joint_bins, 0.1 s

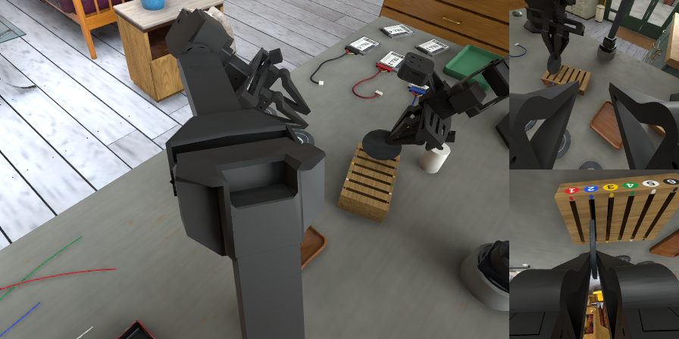R joints 74 12 103 -35 49 71, 274 -53 110, 51 20 -84, -38 93 -1, 4. L joints 28 29 68 53 111 72, 352 145 217, -72 -46 -52, -57 82 8, 36. Camera 102 503 562, 46 -49 -74, -69 -72 5

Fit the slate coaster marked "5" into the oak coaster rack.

128 128 129 128 127 129 1 128 128 128 128 128 128 140
